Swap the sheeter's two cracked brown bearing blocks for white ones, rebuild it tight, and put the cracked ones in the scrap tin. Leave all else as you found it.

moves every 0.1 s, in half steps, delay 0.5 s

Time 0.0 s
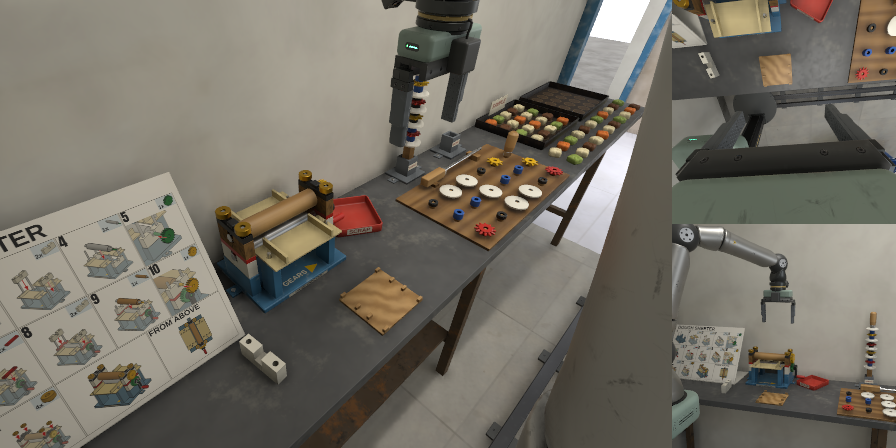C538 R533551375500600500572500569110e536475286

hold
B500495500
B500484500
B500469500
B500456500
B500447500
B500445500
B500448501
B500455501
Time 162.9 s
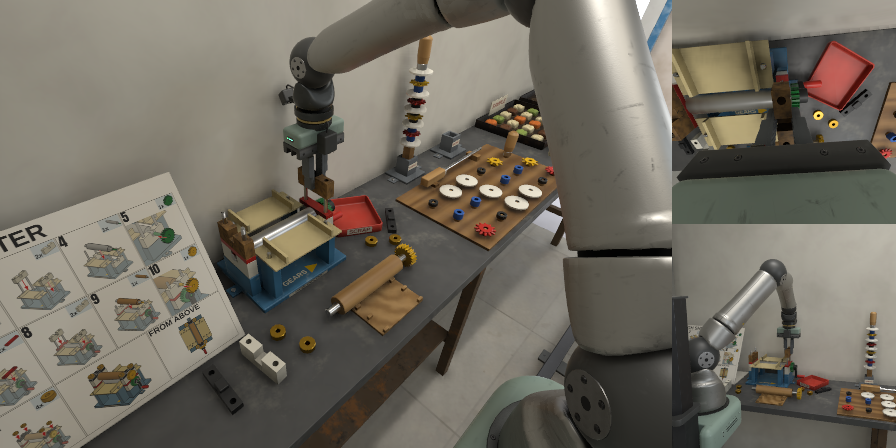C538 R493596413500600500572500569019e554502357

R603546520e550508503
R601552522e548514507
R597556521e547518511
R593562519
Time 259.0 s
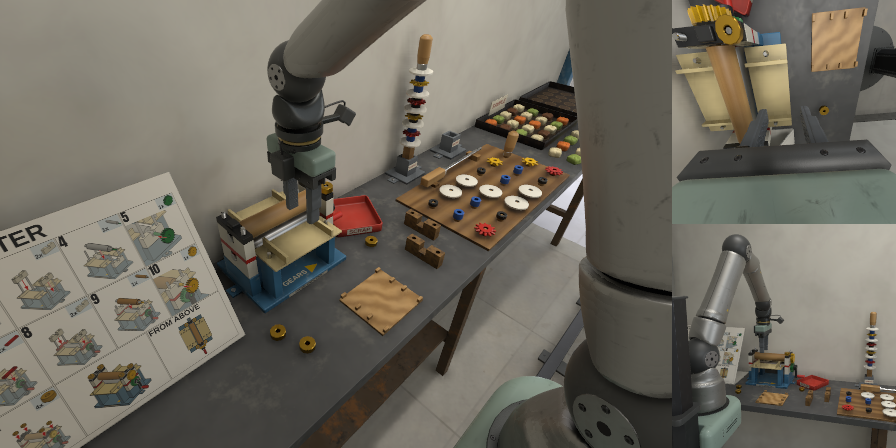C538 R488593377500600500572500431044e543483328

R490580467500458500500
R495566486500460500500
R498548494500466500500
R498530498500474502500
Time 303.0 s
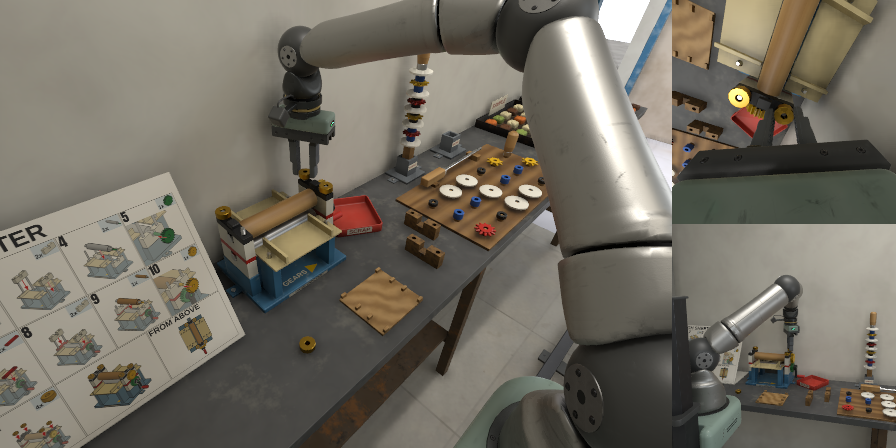C538 R487596418500600500405500531025e560517368

R500502500500600500500
R500502500500606500500
R500502500500608500500e481482485
R500502500500608500500
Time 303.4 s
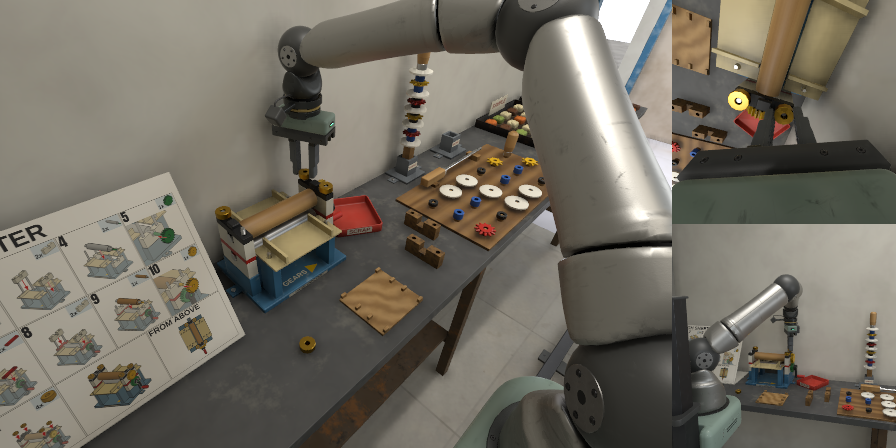C538 R487596418500600500410500544025e559516368

R500502500500608500500
R500502500500608500500
R500502500500608500500e479486485
R500502500500606500500
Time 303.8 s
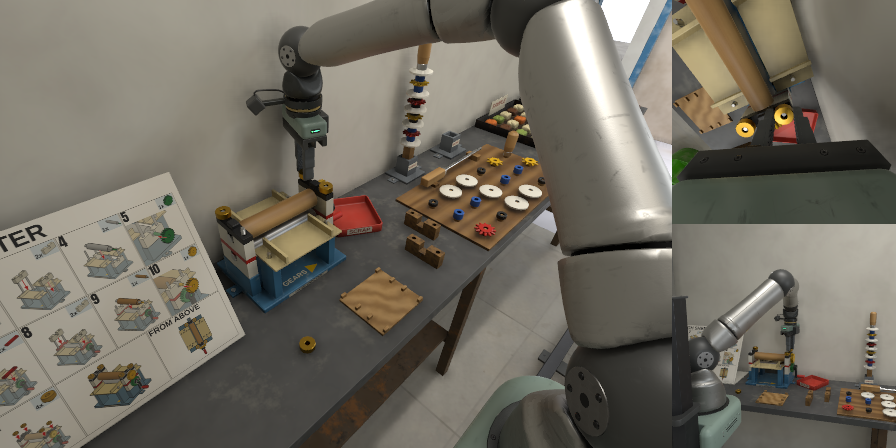C538 R487596419500600500467500594025e556512365

R500502500500606500500
R500502500500608500500
R500502500500608500500e479492487
R500502500500608500500
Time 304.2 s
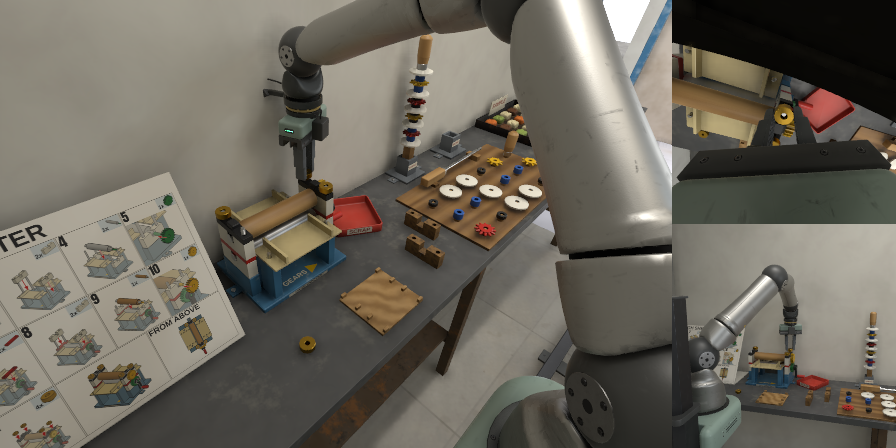C538 R487596419499600500548500588025e551507361

R500502500500608500500
R500502500500608500500
R500502500500608500500
R500502500500598500500e481496489
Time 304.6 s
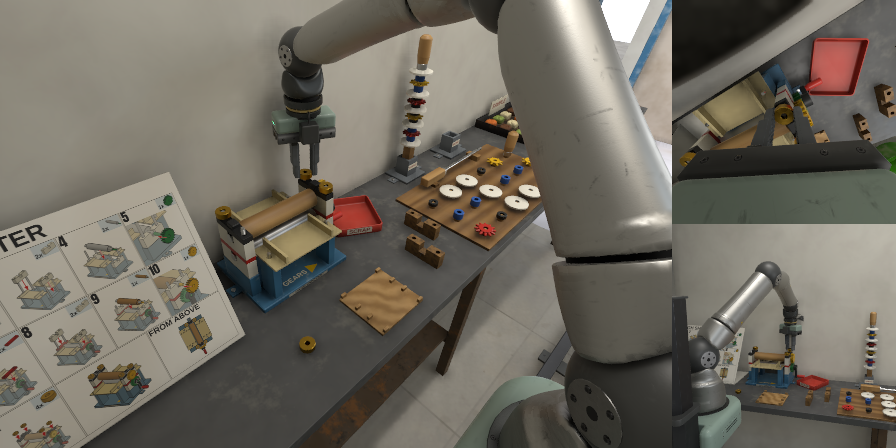C538 R487596419500600500599500513025e544504356

R500502500500580500500
R500502500500560500500
R500502500500538500500
R500502500500520500511
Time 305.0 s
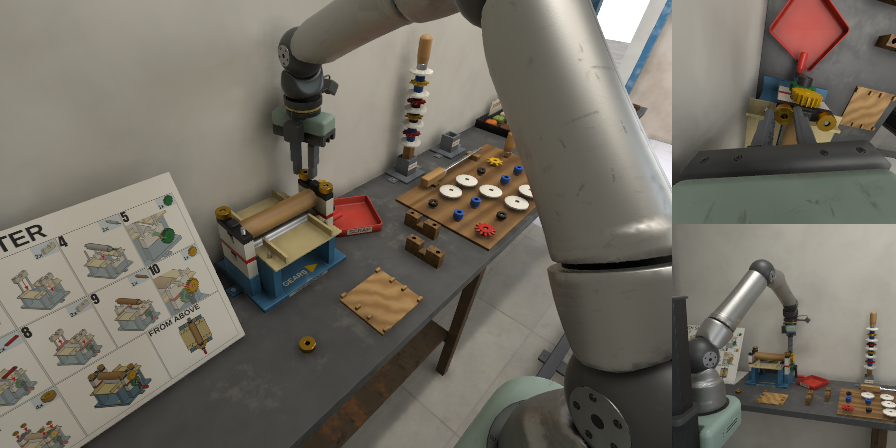C538 R487596419500600500583500444025e540503353

hold
hold
hold
hold
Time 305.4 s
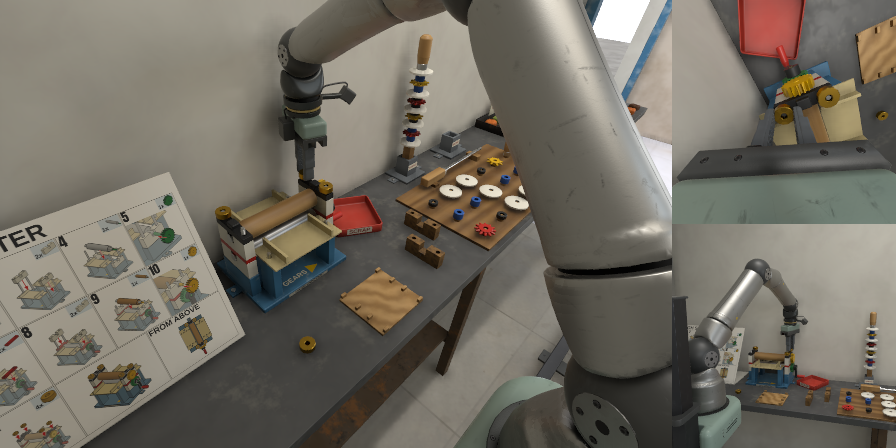C538 R487596419500600500540500408025e536502351

hold
R500498500500456500500
R500498500500412500500
R500500500500396500500e527506518
R500500500500394500500
R500500500500394500500
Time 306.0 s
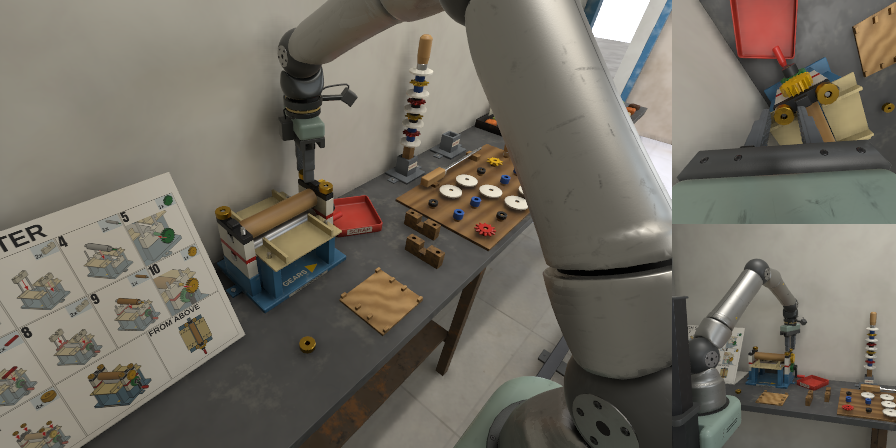C538 R487596419500600500535500406036e535502351

R500502500500392500500
R500502500500392500500e527512520
R500500500500392500500
R500498500500394500500
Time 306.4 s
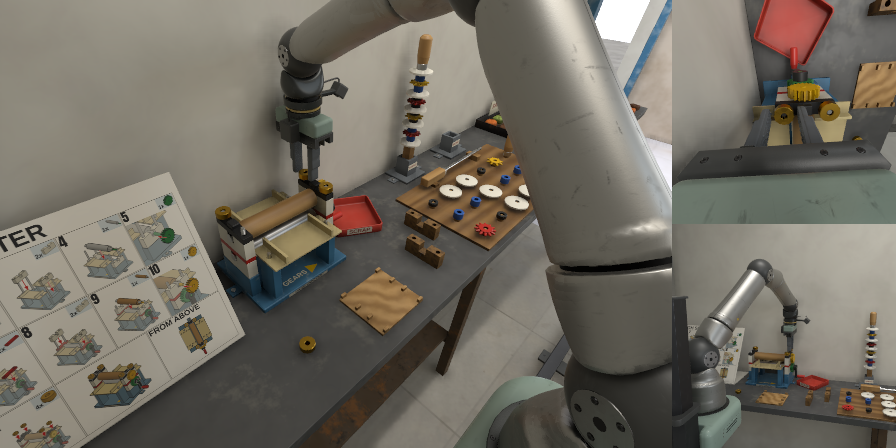C538 R487596418500600500578500438036e539502353

R500500500500394498500
R500500500500392498500e525516519
R500500500498392500500
R502500500498394500500
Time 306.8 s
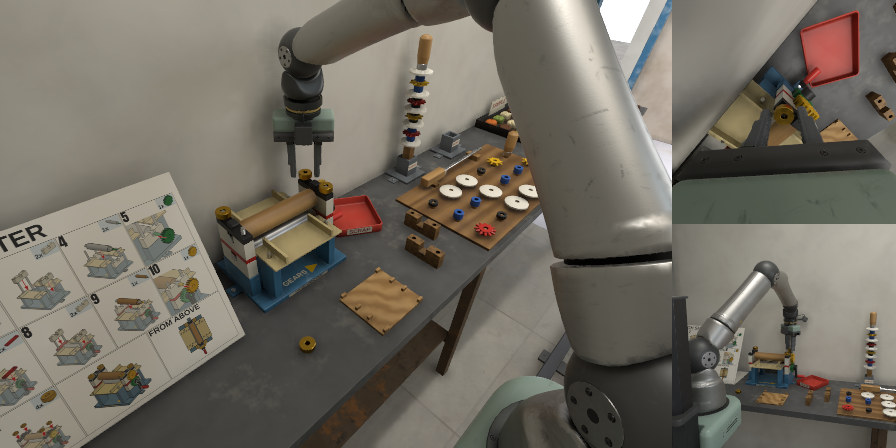C538 R487596419500600501597500526036e546505357

R500500500500394500500
R498500500500392500500
R500500500500392500500e525524519
R500500500500392500500
